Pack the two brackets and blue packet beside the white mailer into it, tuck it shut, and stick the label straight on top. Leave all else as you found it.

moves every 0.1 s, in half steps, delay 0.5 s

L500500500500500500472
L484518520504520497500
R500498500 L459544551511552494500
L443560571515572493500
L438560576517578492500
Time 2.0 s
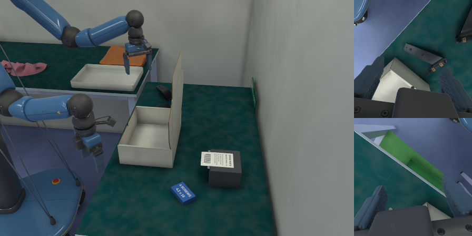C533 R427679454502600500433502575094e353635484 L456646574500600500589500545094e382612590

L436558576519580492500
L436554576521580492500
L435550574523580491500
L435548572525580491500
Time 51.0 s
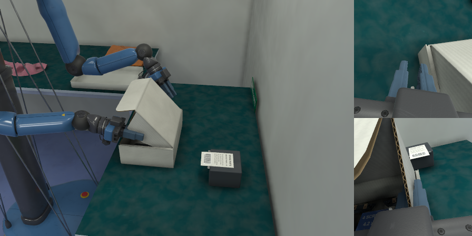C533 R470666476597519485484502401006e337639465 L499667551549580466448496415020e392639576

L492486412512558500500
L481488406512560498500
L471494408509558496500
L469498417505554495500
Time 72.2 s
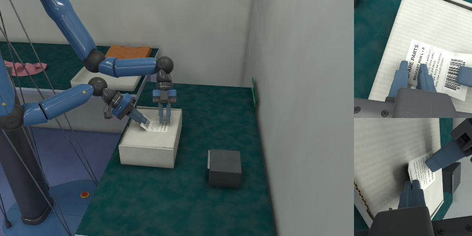C533 R468673510576564490564423492001e357641471 L488675510500583444400501500019e411631565

R500498500
R496494501
R486486503
R478476502
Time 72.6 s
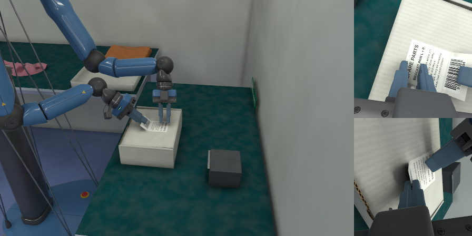C533 R468674510576564490563423491007e357641471 L488675510500583444400501500019e411631565

R474470503
R493470495
R532476479
R560492474
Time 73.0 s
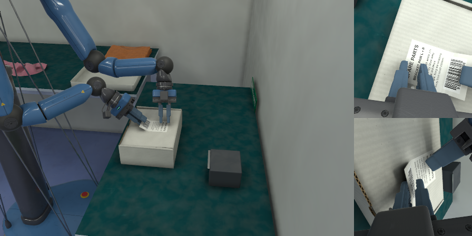C533 R466672510576564491564423492013e356641470 L488675510501583444400501500019e411631565

R566512483
R551526492
R528538498
R512538500
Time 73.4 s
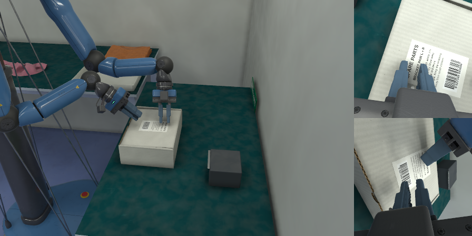C533 R465666508576564491564423491013e356641470 L488675510501583444400501500020e411631565

R504530499
R498520500
R490510502
R480510502
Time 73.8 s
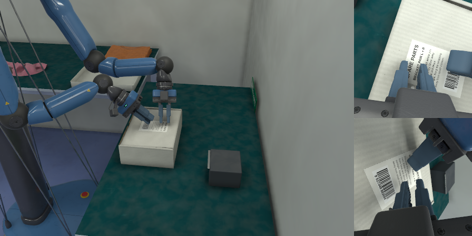C533 R476671506576564490564423492013e362641473 L488675510501583444400501500019e411631565

R468512502
R462512504
R460512504
R464512503501500506500
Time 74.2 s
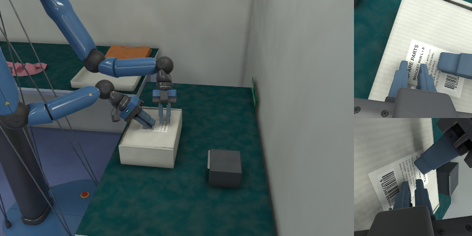C533 R476674506577563490563422492011e361641473 L488675510501583444400501500019e411631565

R470510502
R472494502 L500498502
R470468502 L500474502
R478458504 L500462500
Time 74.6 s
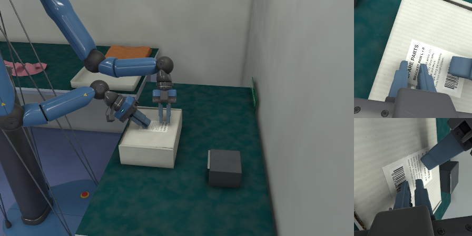C533 R469674507577563490562422492011e356641470 L488675510501583444400501500019e411631565

R488476502 L498476500
hold
hold
hold
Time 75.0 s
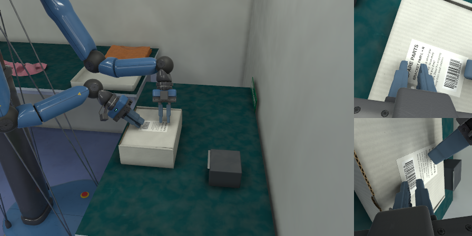C533 R463671507576564491564423492013e353641468 L488672511500583445400500500020e411631565

hold
R483480479500500500540 L502478532500500500540
R465462458500500500540 L505454566500500500540
R457456451500500500540 L505446576500500500540
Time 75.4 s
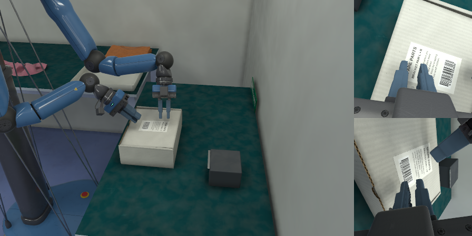C533 R462668507576565491564424492013e352641467 L487669511500584445400500500020e411631565

R458456453500500500540 L503448577500500500540
R460456453498500500540 L505448576500500500538
R465460456498500500534 L508452570
R480476473 L504472542
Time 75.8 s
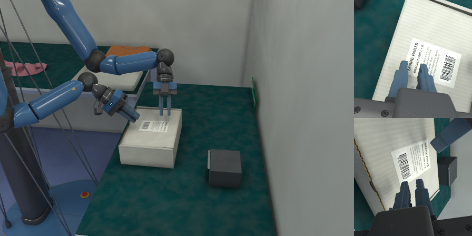C533 R458664503576565491564424492013e348641465 L488665518500584445400500500020e412631567

R494492491 L501492514
R500500498
hold
hold
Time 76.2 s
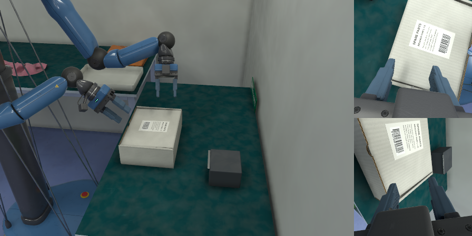C533 R449654493576565491564424492053e338639460 L490653534501583445400500500060e414630573

hold
hold
hold
hold
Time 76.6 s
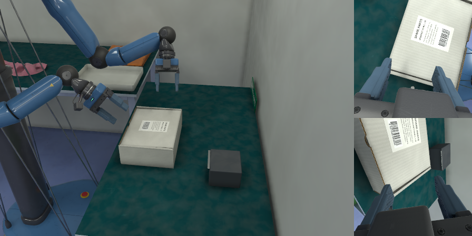C533 R448653491575565491564424492071e337639459 L490652536500583445400500500070e414630574

hold
hold
hold
hold
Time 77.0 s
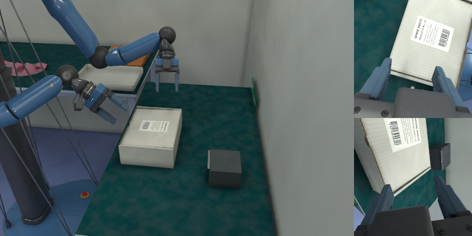C533 R448653491576565491564424492071e337639459 L490652536500583445400500500070e414630574

hold
hold
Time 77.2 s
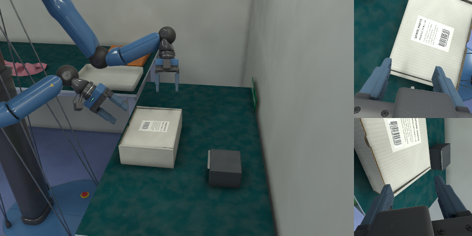C533 R448653491576565491564424492071e337639459 L490652536500583445400500500070e414630574

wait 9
L500498500
hold
hold
L500500500
done
